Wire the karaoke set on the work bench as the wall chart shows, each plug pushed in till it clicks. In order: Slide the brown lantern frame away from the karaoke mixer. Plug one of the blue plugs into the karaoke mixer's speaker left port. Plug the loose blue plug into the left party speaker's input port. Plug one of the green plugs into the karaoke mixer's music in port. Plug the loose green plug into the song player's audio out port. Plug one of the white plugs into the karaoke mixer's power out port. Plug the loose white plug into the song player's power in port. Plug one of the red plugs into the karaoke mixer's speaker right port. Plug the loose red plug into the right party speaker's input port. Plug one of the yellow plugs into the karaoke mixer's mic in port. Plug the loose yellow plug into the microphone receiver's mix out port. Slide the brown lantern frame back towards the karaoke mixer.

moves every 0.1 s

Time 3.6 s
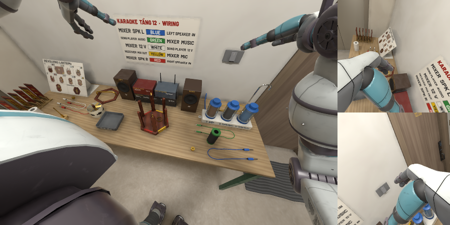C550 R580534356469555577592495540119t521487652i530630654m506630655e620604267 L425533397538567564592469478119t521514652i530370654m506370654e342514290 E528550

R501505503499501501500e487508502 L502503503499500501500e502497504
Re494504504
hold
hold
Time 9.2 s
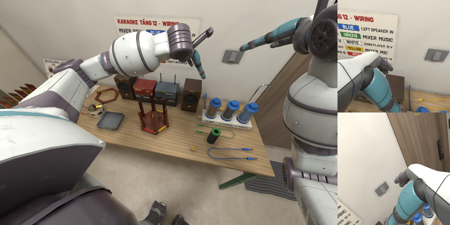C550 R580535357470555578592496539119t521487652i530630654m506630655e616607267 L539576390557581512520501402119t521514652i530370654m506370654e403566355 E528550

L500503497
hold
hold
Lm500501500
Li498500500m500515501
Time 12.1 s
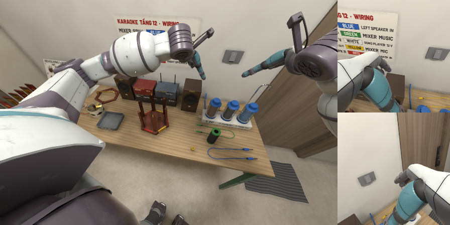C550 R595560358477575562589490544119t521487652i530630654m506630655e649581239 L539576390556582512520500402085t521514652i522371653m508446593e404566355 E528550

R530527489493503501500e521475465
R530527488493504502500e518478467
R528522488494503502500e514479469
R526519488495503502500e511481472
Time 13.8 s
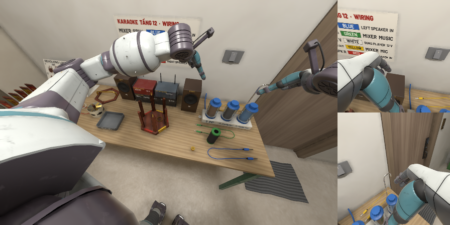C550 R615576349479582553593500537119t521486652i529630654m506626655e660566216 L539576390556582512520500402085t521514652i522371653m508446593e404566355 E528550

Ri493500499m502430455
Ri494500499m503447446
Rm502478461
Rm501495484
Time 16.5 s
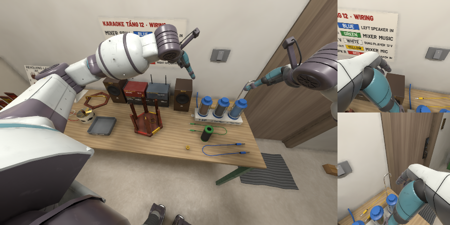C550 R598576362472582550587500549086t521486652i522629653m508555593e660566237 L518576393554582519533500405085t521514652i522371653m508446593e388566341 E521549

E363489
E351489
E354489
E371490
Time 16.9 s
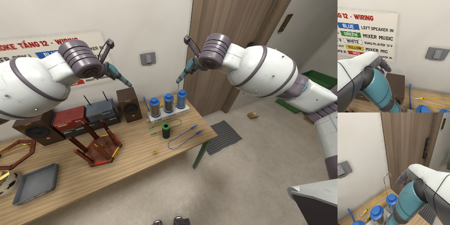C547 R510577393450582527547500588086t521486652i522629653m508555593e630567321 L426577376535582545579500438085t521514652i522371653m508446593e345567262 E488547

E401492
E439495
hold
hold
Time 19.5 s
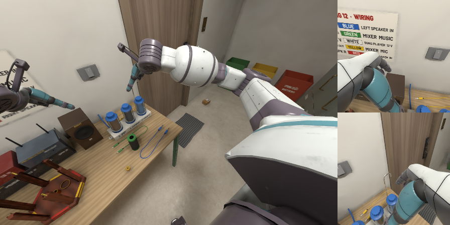C545 R453578386443582508514500599086t521486652i522629653m508555593e591568359 L380578341518582555595500469085t521514652i522371653m508446593e343568207 E468545

E552500
E585500
E606500
E606500
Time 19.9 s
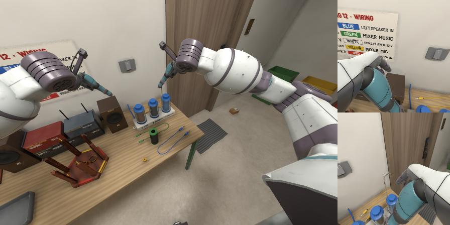C545 R506578393449582526545500589086t521486652i522629653m508555593e628568324 L422578373534582546580500440085t521514652i522371653m508446593e344568258 E487545

E583500
hold
hold
hold
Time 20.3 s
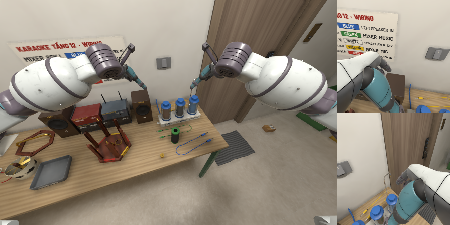C545 R543578388456582537564500577086t521486652i522629653m508555593e646568293 L457578387543582537565500424085t521514652i522371653m508446593e355568292 E500545

hold
hold
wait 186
B499504509
B497510525
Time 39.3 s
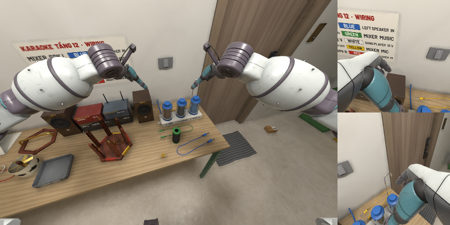C545 R543578388456582537564500577086t521486652i522629653m508555593e647568291 L457578387543582537564501423085t521514652i522371653m508446593e355568294 E500545

B494517544
L494500499500500499500 B491523558
B490527567
B490528568
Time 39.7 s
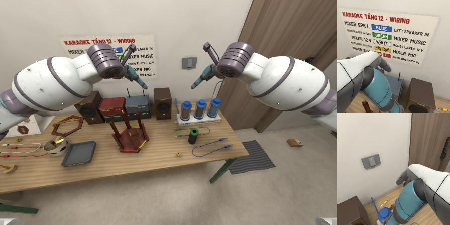C545 R543578387456582537564500577086t521486652i522629653m508555593e650568289 L458578387544582537564500424085t521514652i522371653m508446593e359568296 E500545

B491525561
B492519548
B495511530
hold
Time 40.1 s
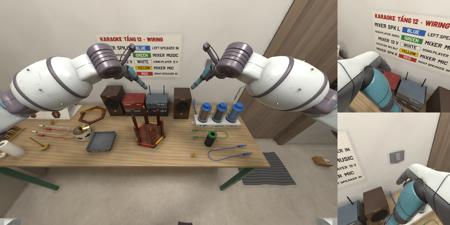C545 R544578388457582537564499577086t521486652i522629653m508555593e648568293 L458578388544581537564500423085t521514652i522371653m508446593e357568293 E500545

hold
hold
hold
hold
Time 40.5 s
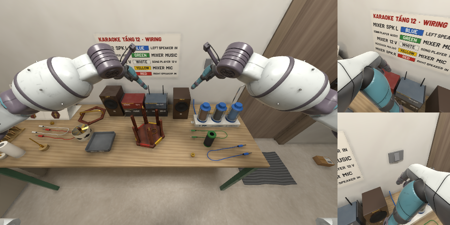C545 R543578387456582537564500577086t521486652i522629653m508555593e646568292 L457578387544582537564500423085t521514652i522371653m508446593e354568292 E500545

hold
hold
hold
hold
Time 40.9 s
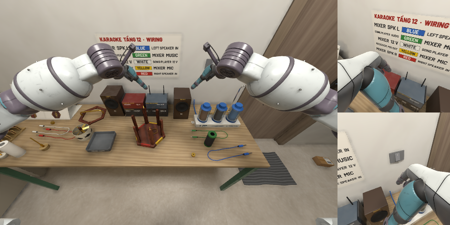C545 R543578388456582537564500577086t521486652i522629653m508555593e647568293 L458578387544582537564500423085t521514652i522371653m508446593e355568293 E500545

hold
hold
hold
hold
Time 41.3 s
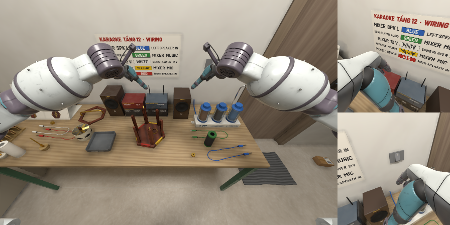C545 R543578388456582537564500577086t521486652i522629653m508555593e647568292 L458578387544582537564500423085t521514652i522371653m508446593e355568292 E500545

Li501500500m500500506
Li504500501m499494528
Li507500501m498466552
Li507500501m498438553
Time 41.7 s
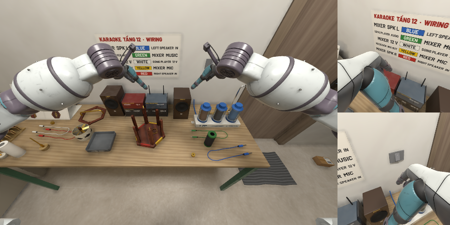C545 R543578388456582537564500577086t521486652i522629653m508555593e646568292 L458578387544582537564500423094t521514652i527370653m506428636e355568292 E500545

Lm499432530
Lm500456508
Lm500481499
hold
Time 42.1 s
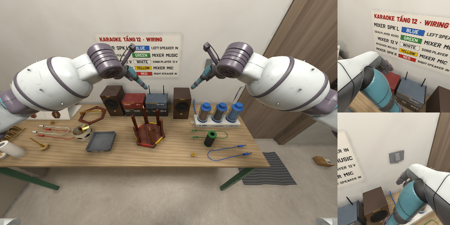C545 R543578388456582537564500577086t521486652i522629653m508555593e647568292 L458578387544582537564500423119t521514652i530370654m506371654e355568292 E500545

Lm500498500
hold
Ri502500501m500500512
Ri505500501m499510535
Ri507500501m498544555
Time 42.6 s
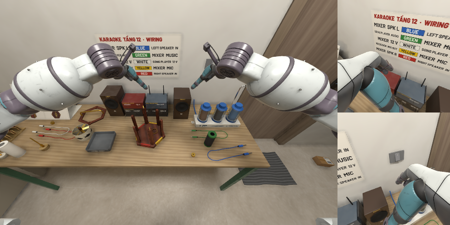C545 R543578388456582537564500577088t521486652i525630653m507558619e647568292 L458578387544582537564500423119t521514652i530370654m506370654e355568292 E500545

Rm498570546
Ri503500500m499562524
Rm499531505
Rm500513500
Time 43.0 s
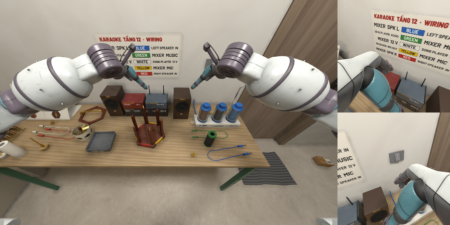C545 R543578388456582537564500577119t521486652i529626655m506626655e647568292 L458578387544582537564500423119t521514652i530370654m506370654e355568292 E500545

hold
R496503498500499499500t500503501i501499500m500497499 L498502500500502501500t500497501i500503501m500503500
R487510495499496497500t500506502i501496500m500491500 L494507499499505502500t500494501i500506501m500507500
R476518491498492495500t500509501i500493499m500489499 L489513499499509503500t500491501i500509501m500510500
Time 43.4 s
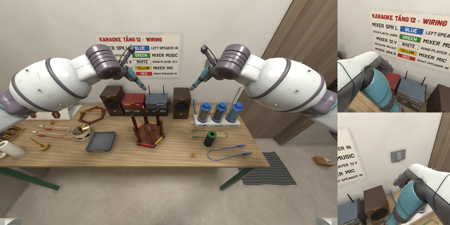C545 R540580386457583535561499579110t522490653i530619657m506623655e645568293 L456580387544583535561501421114t522509653i530376655m506375654e354568291 E500545

R465525488496489494500t500511501i500495499m500490500 L484518498499512504500t500490500i500510500m500511500
R458530486496487492500t500511500i500497498m500490500e481509519 L480521498499515506500t500490500i500510500m500511500
R455533485496486491500t500510500i500496499m500489501e478509521 L479523497498517506500t499489500i500510500m500511500
R455533484496486491500t500510499i500493499m500489500e476510522 L479524497498517506500t500489500i500510500m500511500
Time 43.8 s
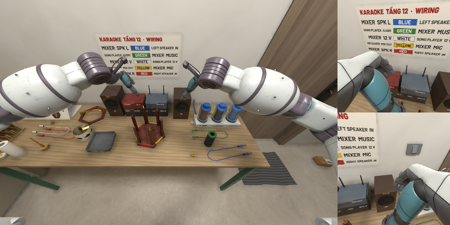C545 R524593380462590523546497589087t522504654i530613655m506609655e639572300 L449588386543587523543503410087t521496653i530389655m506389654e348567282 E500545

R455533483495486492500t500510500i500491500m500489500e473512522 L479524497498517506500t500489500i500510500m500511500
R455533484495486492500t500510500i500490500m500489500e472512522 L480524497498517506500t500489500i500511500m500510500
R455533484496486492500t500510500i500489500m500495500e470511522 L479523498498517506500t500489500i500511500m500510500
R456534485496486492500t500509500i500489500m500495500e469512521 L480524497498518506500t500491500i500504500m500505500
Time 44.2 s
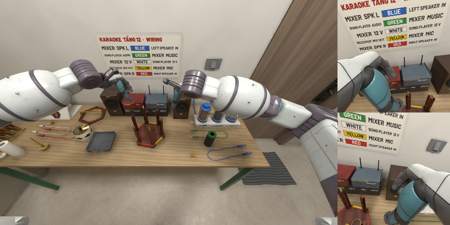C545 R506607373469595510528498596062t522517653i530600655m506598655e627577309 L441598384538592512520504402060t521482653i530402655m506402654e342565273 E500545

R459536488496488493500t500501500i500499500e470514518 L480525497498518506500t500498500i500504500m500505500
R466533492497492495500t500508499i500495500m500493499e474514514 L480524497498517506500t500498500i500503500
R477529496499496498500t499500500i500498500m500498500e482514508 L480524497498517507500t500498500i500504500m500502500
R487521499i500498500m500499500e490511503 L483526497498516506500t500501500i500501500
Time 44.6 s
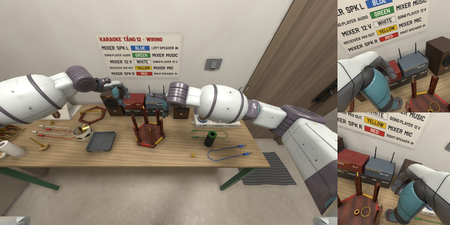C545 R494619369475597505518500598053t521521653i530595655m506593654e617582315 L433608382531595500495502400054t521479653i530406655m506405654e340564268 E500545

R495510501t500499500i500499500m500502500 L489529496498515505500t500499500i500501500
L495529497499511504500i500499500
R501500500500500500500 L502528497499506503500
L506521497500502501500
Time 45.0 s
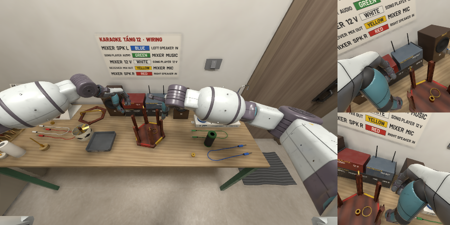C545 R493621370475597505518500598054t521521653i530595655m506595654e615583315 L431620381525597495482500402054t522479653i530405655m506405654e340566268 E500545

hold
hold
L500500500
hold
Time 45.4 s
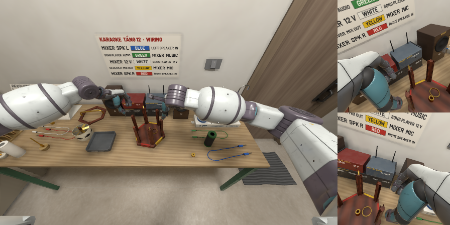C545 R493621370475597505518500598054t521521653i530595655m506595654e615583315 L432621381526597496482500402054t522479653i530405655m506405654e340567268 E500545

hold
hold
R497509498 L504508498
R493517496 L509516495
R489525494 L514524492i500501500
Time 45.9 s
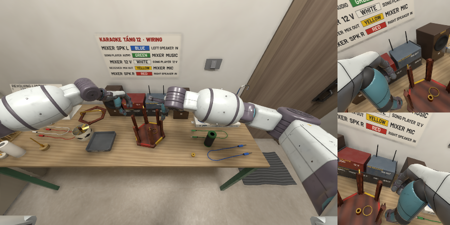C545 R492624369475597505518500598054t521521653i530595655m506595654e614586315 L433624380526597495482500402054t522479653i530405655m506405654e341568269 E500545

R489525495 L514524493
R490526495 L513524493e504507504
R491525496 L510524495
R493521499e495508499 L508521497
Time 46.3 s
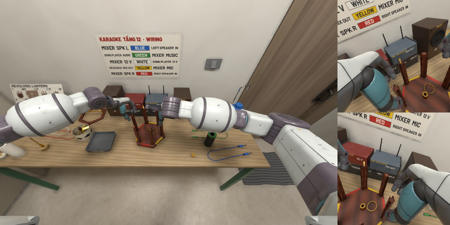C545 R488634367475597505518500598054t521521653i530595655m506595654e611592314 L438634377526597495482500402053t522479653i530406655m506405654e342572269 E500545

R495519500 L506520498
R496517501 L505518498
R496515500 L504515499
R497509500 L502509499
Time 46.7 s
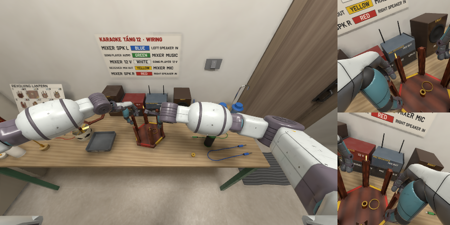C545 R486641367475597505518500598054t521521653i530595655m506595654e609595314 L441641377526597495482500402053t522479653i530406655m506405654e343575270 E500545

hold
R500500500
hold
hold
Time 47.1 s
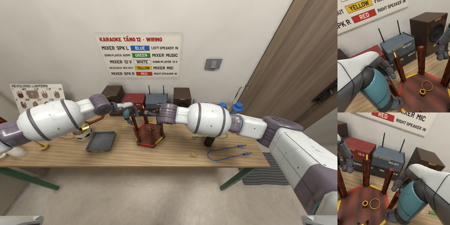C545 R486642367475597505518500598054t521521653i530595655m506595654e609595314 L441642377526597496482500402053t522479653i530406655m506405654e343575270 E500545

Rt500503500i500496500m500497500 Lt500497500i500504500m500503500
Rt500505500i500495500m500495500 Lt500495500i500506500m500505500
Ri500495500 Li500506500m500505500
Rt500504500i500495500m500495500 Lt500496500i500506500m500505500
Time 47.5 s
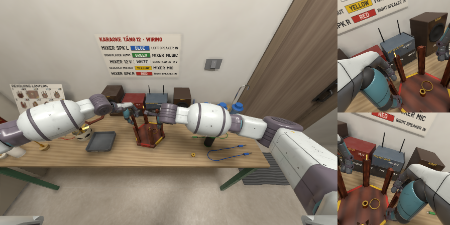C545 R486642367475597505518500598044t522525653i530590655m506590654e609595314 L441642377526597496482500402044t522475653i530412655m506410654e343575270 E500545

Rt500504500i500495500m500495500 Lt500496500i500506500m500505500
Ri500495500m500495500 Lt500496500i500506500m500505500
Rt500504500i500495500m500495500 Lt500496500i500506500m500505500
Rt500504500i500495500m500495500 Lt500496500i500506500m500505500
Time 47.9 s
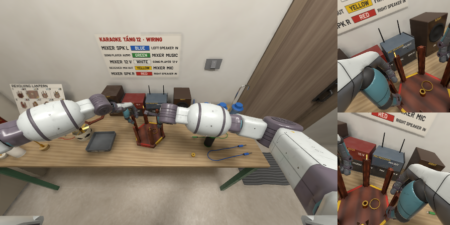C545 R486642367475597505518500598034t522529653i530583655m506584654e609595314 L441642377526597496482500402032t522470653i530419655m506416654e343575270 E500545

Rt500504500i500495500m500495500 Lt500496500i500506500m500505500
Rt500504500i500495500m499500500 Lt499495500i500506500m500505500
Rt500504500i500495500m500501500 Lt499495500i500507500m500505500
Rt500504500i500495500 Lt500495500i500507500m500505500
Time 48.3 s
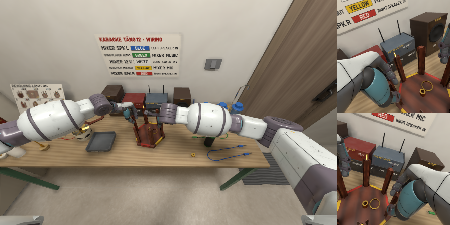C545 R486642367475597505518500598026t522534653i530578655m506583655e609595314 L441642377526597496482500402020t521465653i530427655m506421655e343575270 E500545

Rt499504500i500499500 Lt500495500i500507500m500499500
Rt499504500 Lt500499500m500499500
Rt500504500 Lt501491497i500507497m500504498
Rt500504500 L500500500t501483495i499510495m500509497
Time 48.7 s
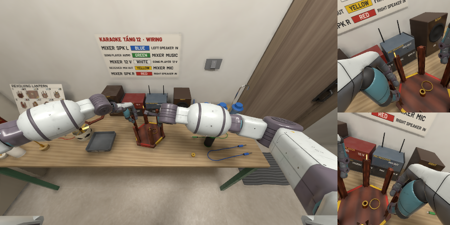C545 R486642367475597505518500598021t521539653i530578655m506583655e609595314 L441642377526597496482500402014t522461653i530433654m506422655e343575270 E500545

Rt500504500 Lt501482494i499510495m500509497
Rt500504500 Lt501483495m500509497
Rt500499500i500498500 Lt501482495m501509497
Rt500507498i500492498m500497499 Lt501480494i500509497m501510497
Rt501516495i500487496m500494498 Lt501477492i500510496m501511496
